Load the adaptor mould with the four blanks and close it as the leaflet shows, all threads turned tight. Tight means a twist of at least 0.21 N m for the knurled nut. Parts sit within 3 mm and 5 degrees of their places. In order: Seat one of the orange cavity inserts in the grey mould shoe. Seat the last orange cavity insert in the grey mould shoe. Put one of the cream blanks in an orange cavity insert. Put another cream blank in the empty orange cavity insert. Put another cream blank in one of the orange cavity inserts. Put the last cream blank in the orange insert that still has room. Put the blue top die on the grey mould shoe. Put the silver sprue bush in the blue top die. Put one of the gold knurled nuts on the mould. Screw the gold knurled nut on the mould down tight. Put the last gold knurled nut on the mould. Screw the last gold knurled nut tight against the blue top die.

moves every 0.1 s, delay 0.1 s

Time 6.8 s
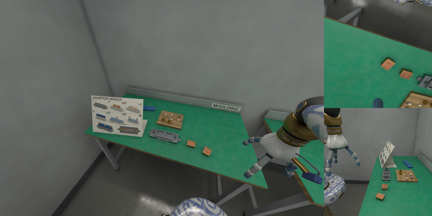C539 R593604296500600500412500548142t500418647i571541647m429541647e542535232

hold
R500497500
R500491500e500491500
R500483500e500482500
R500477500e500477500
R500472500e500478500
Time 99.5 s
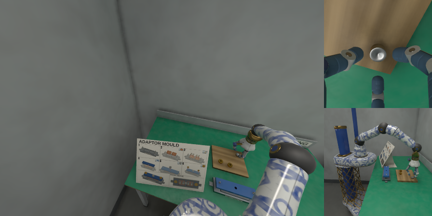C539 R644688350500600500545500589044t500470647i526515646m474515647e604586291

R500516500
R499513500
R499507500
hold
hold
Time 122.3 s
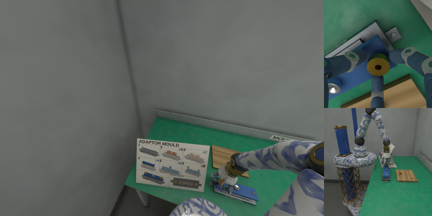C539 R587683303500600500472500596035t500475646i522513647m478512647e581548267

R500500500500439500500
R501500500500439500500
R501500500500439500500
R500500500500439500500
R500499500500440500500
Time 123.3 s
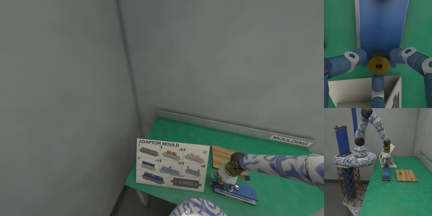C539 R587683304500600500440500420034t500475646i522512647m478512647e600556256

R500500500500464500500t500505500i496497500m505497499e514510492
R500500500500486500500t500505500i498499500m502500499
Rt500502500i500499500
Rt500504498i493495497m510496496
R500500500500505500500t500508495i486491493m517492492
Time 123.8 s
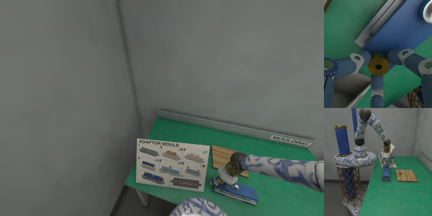C539 R587683304500600500490500400027t500481647i519512647m480510647e606560253

R500500500500525500500
R500500500500547500500t500508496
R500500500500559500500t500510496i485493492m516491492
R500500500500561500500t500511495i483492491m517489491
R500500499500561500500t500512494i481492490m518488490
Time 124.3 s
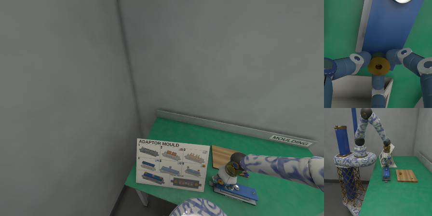C539 R587683304500600500438500421024t500482646i518509647m482510647e601556256

R500499499500562500500
R500499499500562500500
R499500500500561500500i481492490
R499499500500561500500
R499499499500560500500
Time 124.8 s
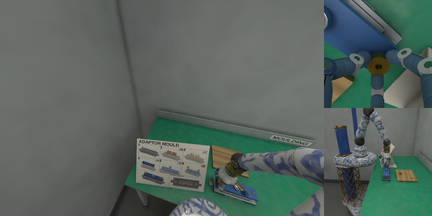C539 R587683304500600500402500521023t500481646i518509646m482509646e590550262

R499500499499561500500
R499500499499561500500
R499499499500561500500
R499499499500561500500t500510496i486494493m514492493e488497507
R499500499500561500500t500503499i495498498m505497498
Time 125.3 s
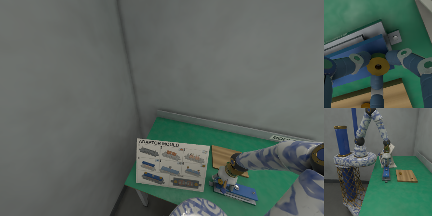C539 R587683303500600500475500597023t500481646i517510646m482509647e581547268

R499500499500557501500t500499500i501500500m500500499
R499500500500536500500t500498500i501500500m499500500
R500500500500514500500t500498500i501501500m499500500
Rt500497500i502501500m499500500
Ri502502500m498501500
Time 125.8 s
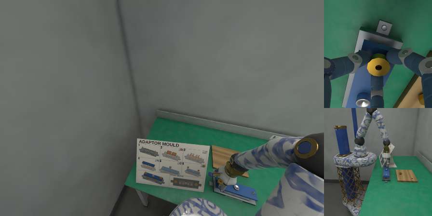C539 R587684303500600500549500587028t500479646i519510646m480510647e576547270

Ri502501500
R500500500500496500500t500499500i501501500m498502500
R500500500500475500500t500498501i501501500
R500499500500453500500m500501500
R500499500500442500500
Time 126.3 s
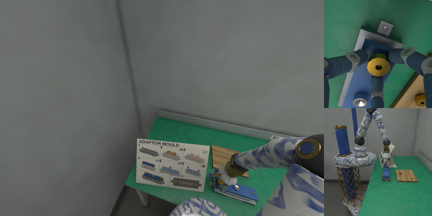C539 R587684303500600500536500593033t500476646i521512646m477512647e577547270

R501500500500440500500t500499500
R501500500500439500500
R500500501500439500500m500501500
R500500500500439500500
R500500501500439500500
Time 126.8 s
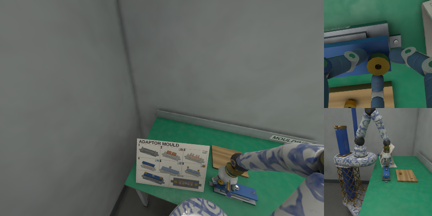C539 R587684303500600500434500575035t500475647i522512646m478512647e585549265

R500500500500439500500
R501500500500440500500
R500499500500439500500e521510487
R500499501501439500500
R500500501501439500500
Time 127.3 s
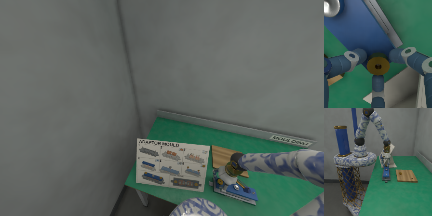C539 R587683303500600499403500475035t500475647i522513646m478513647e595553260

R500500500500440500500t500503500i498499500m503498499
R501500500500440500500t500505500i496498500m505497499
R501500500500443500500t500505500m505497500
R500500500500463500500t500505500i496498500m504498500
Rt500505500i500499500m499500500
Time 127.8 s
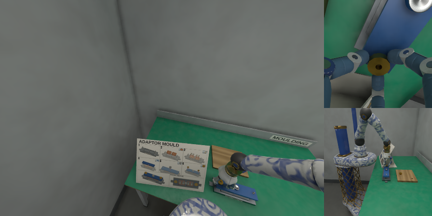C539 R587683304500600500477500403028t500479647i519511647m480511647e605559254

R500500501500498500500t500501500i499499500m503499499
R500500500t500505497i492495496m510495496
Rt500509495i486492493m516491493
R500500500500504500500
R500500500500525500500i487494494
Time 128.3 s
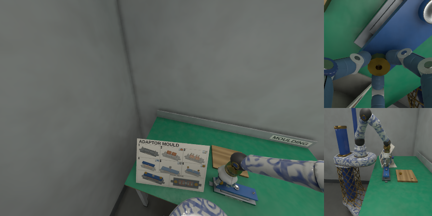C539 R587683304500600500490500401024t500482646i518509646m482510647e606560254

R500499500500547500500i487495494
R500499499500558500500t500509496i486495494m514491493e483488508
R500500499500561500500t500510496i484495493m515490492
R499500500500562500500t500512494i482494491m517489490
R499499500500561500500i482494491m518489490
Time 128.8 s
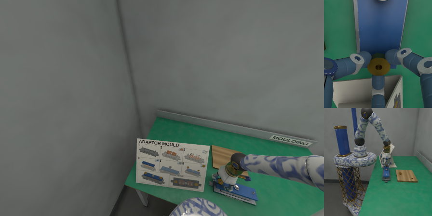C539 R587684304500600500422500437023t500482646i518509646m482510647e599555257

R499499500500561500500t500513494
R499500500500561500500m517489490
R499500500499561500500
R498499500499561500500
R499499500500561500500
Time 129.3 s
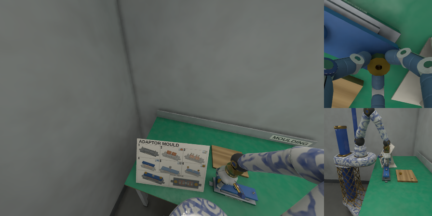C539 R587684303500600500409500541023t500482646i518509646m483510646e589550263

R499500500500561500500
R499500500500561500500i481495491
R499499500500561500500t500510496i486496494m513492493e487497507
R499499500500561500500t500503499i495499498m505497498
R500500500500557500500t500499500i501500500m500501500
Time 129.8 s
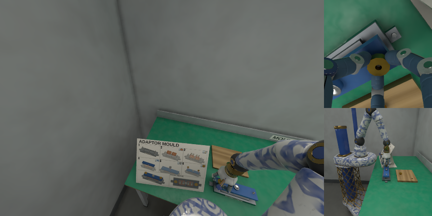C539 R587684303500600500496500600023t500482646i517509646m482510646e580547268

R500500500500536500500t500499500i501500500
R500500500500514500500t500498500i501501500m499500500
Rt500498500i502502500m498500500
Rt500496500i503502500m497501500
Rt500497500i502502500
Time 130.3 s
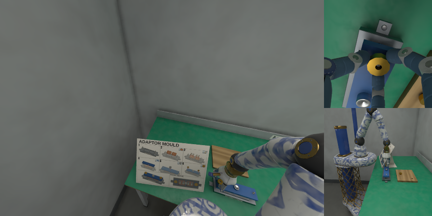C539 R587684303500600500549500587028t500479646i520510646m480511647e576547270

R500500499500497500500
R500500500500478500500t500499500i500501500
R500499500500455500500t500499500i500501500
R500499500500442500500t500499500i500501500
R500500500500439500500t500499500
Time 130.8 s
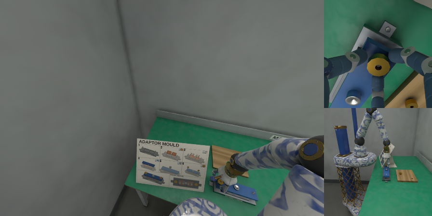C539 R587684303500600500519500598034t500476647i522512646m478512647e578547269

R500500501500439500500
R501500501500439500500
R501500500500439500500
R500500500500439500500
R500500500500440500500
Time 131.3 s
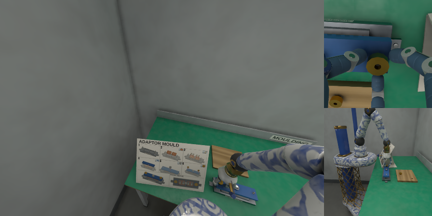C539 R587684303500600500420500560035t500475647i522512646m478512647e587549264

R500500500500440500500
R501500501500439500500e522510487
R501499501500439500500
R500499500500440500500
R500500500500440500500t500502500i498499500m503499500
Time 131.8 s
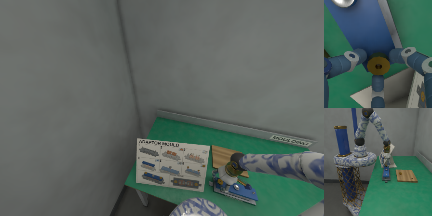C539 R587683304500600500410500456035t500475647i522512646m478513647e597554258

R500500500500440500500t500505500i496498500m505497500
R501500501501442500500i496498500m505497500
R500500501501461500500t500505500i496498500m505497499
R500500500500485500500t500505500i496498500m501500499
R500500500500497500500t500505500i501500500
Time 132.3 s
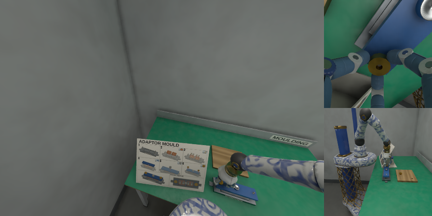C539 R587683304500600500487500401026t500480647i519511647m481510647e605559254

Rt500504498i494496497m509497497
R500500499500503500500t500507496i489493494m515493494
R500500499500523500500t500509495i486492493m516492493
R500500499500545500500t500510495m516492492e489492507
R500500499499558500500t500511495i484492492m516491492
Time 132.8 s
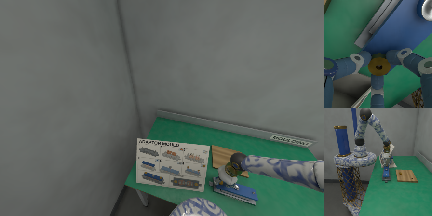C539 R587684304500600500477500403023t500482646i518510646m482509647e604559254

R500500499500561501500t500512494i482492491m518491491
R500500499500561500500t500513493i481492490m519491490
R499499499500561500500m518491490
R499499499499562500500t500513494
R499500499500561500500
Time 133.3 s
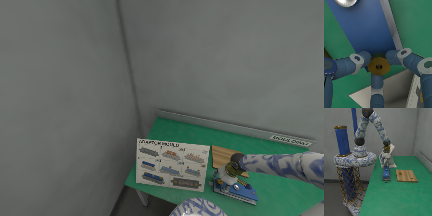C539 R587684304500600500404500474023t500481646i518509646m483508646e595553259

R499500500500561500500
R498499500500561500500
R499499500499561500500
R498500500500561501500
R498500500500560500500
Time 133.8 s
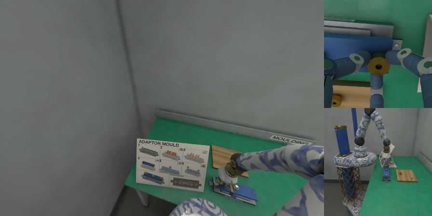C539 R587684303500600500434500575023t500481646i518509646m482508646e585549266

R499500500500560500500t500511495i485494493m515494493
R499500500500561500500t500504499i494497498m506498498
R499500500500559500500t500499500i501500500m500501500
R499500500500539500500t500499500i501500500m499500500
R500500500500515500500t500498500i501501500m499500500
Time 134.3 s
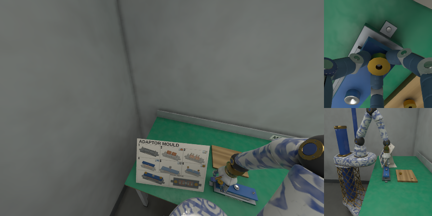C539 R587684303500600500536500593025t500480646i518510646m481509647e577547270

R500500500500503501500t500498500i502502500m499500500
Rt500497499i503502499m497501499
hold
Rt500498500i501501500
R500500499500495500500m499502500
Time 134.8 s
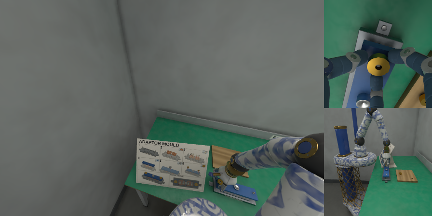C539 R587684303500600500549500587032t500477646i521511646m478510646e576547271

R500500499500475500500t500499501i500501501e508501495
R500500500500453500500m500502500
R501500501500442500500t500499500
R500500501500439500500
R500499500500439500500
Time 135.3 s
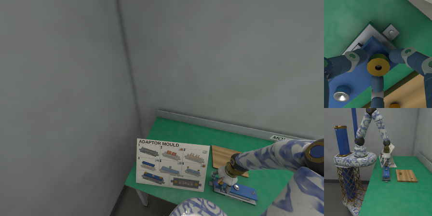C539 R587684303500600500494500600034t500475647i522512647m478512646e581548268

R500499500501439500500
R501500500501439500500
R501500500500440500500e520507489
R500500501500440500500
R500500501500439500500
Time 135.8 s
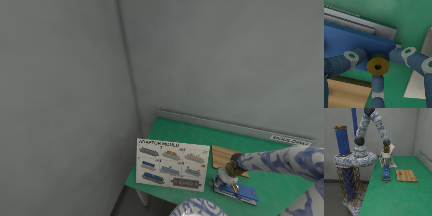C539 R587684303500600500408500540035t500474646i522513647m478512646e590550263

R500500500500439500500
R500500500501439500500
R501499501501440500500
R500500500500440500500t500502500i497499500m502499500
R500500500500440500500t500505500i496498500m504498500e521515488
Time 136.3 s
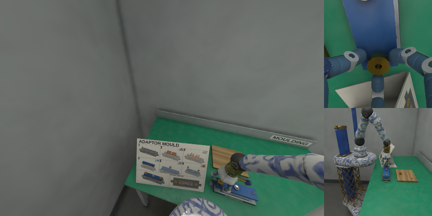C539 R587684304500600500424500435035t500474646i522513647m478512646e599555257

R500500500500443500500i496497500
R501500500501464500500t500505500i496497500m504498500
Rt500505500i500499500m500501500
R500500501500498500500
Rt500502499i495497498m505498498
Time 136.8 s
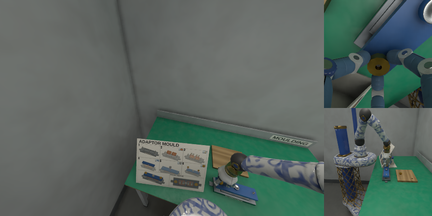C539 R587684304500600500490500401027t500481647i519511647m480511647e607560253

R500500500t500506497i487492494m512493495
R500500499500504500500t500511494i480489490m518489491
R500500500500525500500t500512494i480489489m519489490
R499499500500547500500
R499499500500559500500t500512494i481491490
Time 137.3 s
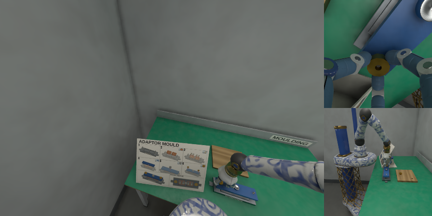C539 R587684304500600500476500403024t500482646i517510647m481511646e605559254

R499500500500561500500m517489491
R499499500500561500500
R499499500500561500500e483490510
R499500500500561500500
R499500500500561500500
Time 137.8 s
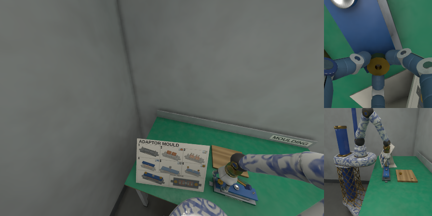C539 R587684303500600500403500476023t500482646i518509647m482510646e596553260

R499499500500561500500
R499499500500562500500
R500500500500561501500
R500500500500561501500
R500500500500561500500
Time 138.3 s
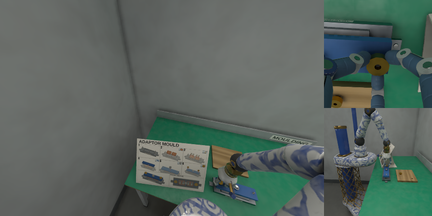C539 R587684303500600500435500576023t500481646i517509647m482510646e586549265

R499500500499561500500t500510496i485494493m512492494
R499500499499561500500t500503499i495498498m504497498
R500500499500557500500t500499500i501500500m500501500
R500500499500536500500t500498500i501500500m500501500
Rt500498500i501501500m499500500
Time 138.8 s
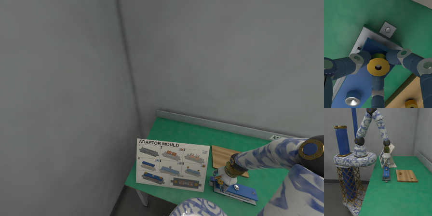C539 R587684303500600500538500593026t500481646i518510647m481511646e577547270

Rt500498500i501501500m498500500
Rt500497500i502502500m497500500
R500499500500500500500
R500499500500494500500t500498500i502501500m499500500
R500500500500473500500t500498500
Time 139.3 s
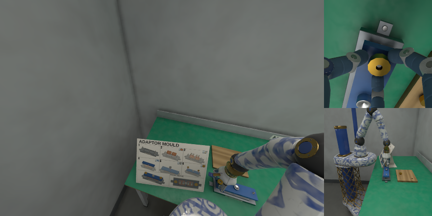C539 R587684303500600500549500587032t500477646i521512647m478512647e577547271

R500500500500452500500i501501499
R501500500500441500500m500501500e517504490
R501500501500439500500
R500500501500439500500
R500500500500439500500
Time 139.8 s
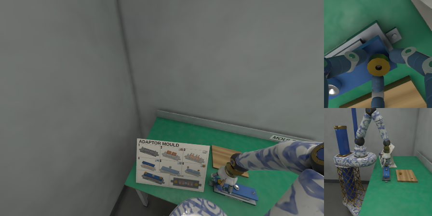C539 R587684303500600500471500596035t500475646i522513646m478513647e583548267

R500500500501440500500
R500499500500440500500
R500499501500439500500
R501500501500439500500
R501500500500439500500e523511487
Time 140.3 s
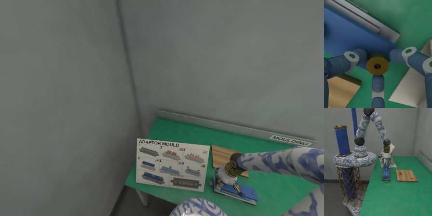C539 R587684304500600500401500517035t500475646i522513646m478513647e592551262

R500500500500439500500
R500500501500439500500
R500500501500439500500t500503500i498499500m503498500
R500500500500440500500t500504500i496498500m505497500
R501500500500446501500t500504500
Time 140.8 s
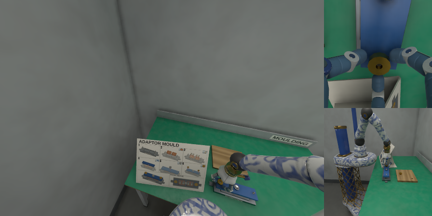C539 R587684304500600500442500419034t500476646i522513646m478513647e602557256

R500500500500466501500t500504500i496498500m505497499
Rt500504500i496498500m501499499
Rt500504500i499499500
Rt500503499i496497498m506497498
R500500500500506500500t500507497i490494495m512494495
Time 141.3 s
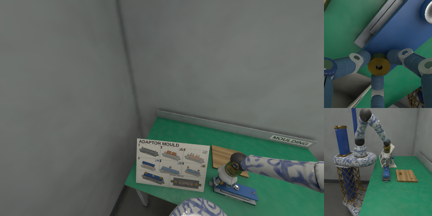C539 R587684304500600500490500401026t500481647i519511647m481510647e607561253

R500500499500527500500t500509495i487493493m515492493
R500500499500549500500e487490507
R500500499500559500500i486494494
R500499500500561500500t500510495i485494493m515491492
R499499500500561500500t500512495i483493492m517490491
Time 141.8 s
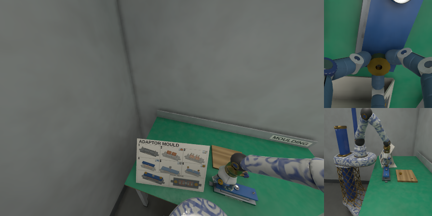C539 R587684304500600500437500423023t500481646i518509646m483510646e602557256

R499499500500561500500t500512494i482493491
R499499499499561500500
R499499499499560500500i482494491
R499500500500560500500e483493510
R499499500500561500500
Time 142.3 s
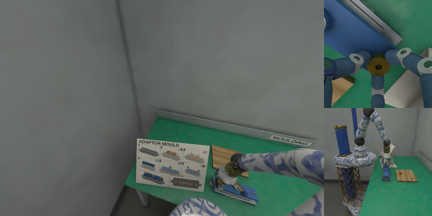C539 R587684303500600500402500522023t500481646i518508646m483509646e591551262

R499499500500561500500
R499500500499562500500
R499499500499561500500
R499499500500561500500t500509496i487496495m512493494
R499500499500561500500t500503499i496499499m504498499
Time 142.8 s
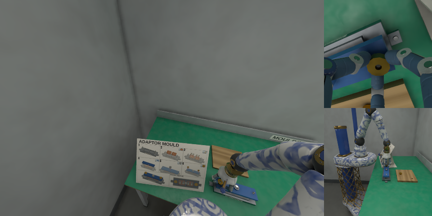C539 R587684303500600500477500597023t500481646i518509646m483509646e582548268

R499499499500555500500t500499500i501500500m499500500
R500500500500534500500t500498500i501500500m499500500
R500500500t500498500i501501500m499500500
Rt500497500i502502500m499500500
Ri502502499m498501499
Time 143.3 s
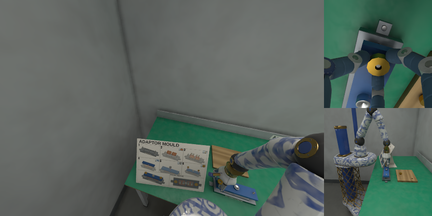C539 R587684303500600500549500587027t500479646i520509646m481511647e577547271

hold
R500500499500494500500
R500500500500473500500t500499500i500501500m499501500
R500500500500451500500t500498500i500501501
R501500500500441500500i501502501e519504490
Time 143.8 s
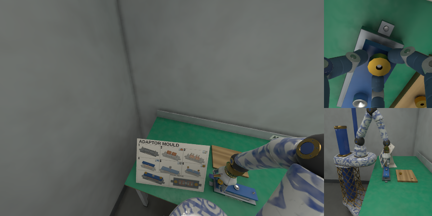C539 R587684303500600500534500594032t500477646i521511645m479512646e578547270

R501500500500439500500
R501499501500439500500
R500500501500440500500
R500500501500439500500
R500500500500439500500
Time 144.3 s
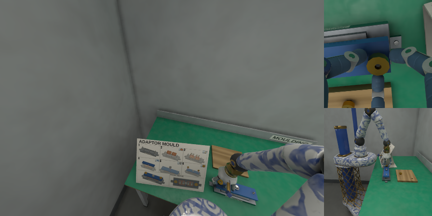C539 R587684303500600500433500574034t500475646i522513646m479512646e587549265

R500499500500439500500
R500500500500439500500
R501500500500440500500
R500500500500439500500e521512487
R500500501500439500500
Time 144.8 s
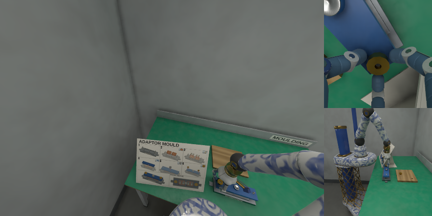C539 R587684303500600500404500473034t500475646i522513646m479512646e596554260

R500500501500439500500t500502500i498499500m502499500
R500500501500439500500t500504500i496498500m503498500
R501499500501445500500m503498500
R501499500501466500500t500504500i496498500m503498500
R500500500500488500500t500504500i496498500m500501500
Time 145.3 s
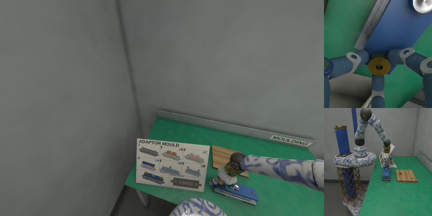C539 R587684304500600500479500402029t500478646i519511646m480511646e606560254

Rt500504501i496498500m500501500
Rt500499500i499499499m502500499
R500500499500506500500t500504498i492495496m509495496
R500500499500527500500t500508495i487492493m514492493
R499500500500549500500t500509496i487493494m513493494e489491507
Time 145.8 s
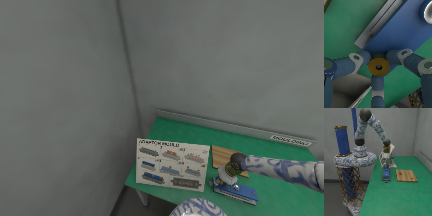C539 R587684304500600500487500401026t500480646i518510646m480511646e606560254

R499500500500559501500t500509496i487494494m513493494
R499500499500561501500t500511495i484494492m513492493
R499500499500561500500t500512494i482493491m514490492
R499500500500561500500t500513494i481493491m515490492
R499500500500561500500i482493491
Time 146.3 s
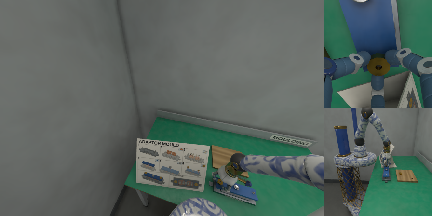C539 R587684303500600500410500457023t500481646i517508646m482510645e598555258

R499500500500561500500
R499499500499562500500
R499499500500562501500
R499500500500561500500
R499500500500561500500i480500492m512485492
